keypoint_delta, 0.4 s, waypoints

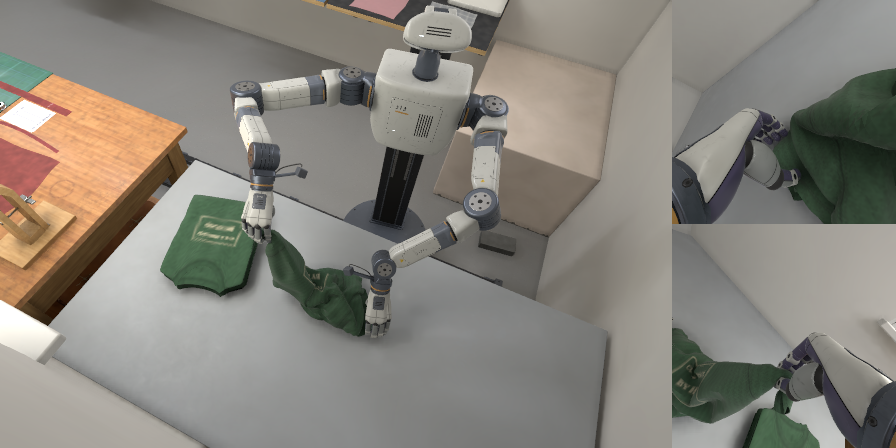R -154 988 591, -2 98 -18, -9 -18 -98, 1, tips 14 35 125, 21 51 126, 3 52 126, -13 48 122, -28 49 109. L 157 1281 460, 0 100 0, 9 0 100, 55, tips 15 -12 125, 21 -82 125, 4 -82 125, -12 -83 122, -28 -85 109. Base. Camera 1299, 3 84 54, 100 -4 0

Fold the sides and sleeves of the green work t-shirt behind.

R500500501499499495500501503t507544476i497475487m502486493r500499500l500500500 L500504500502500504499499495t500502500i500500500r500500500 B500500500
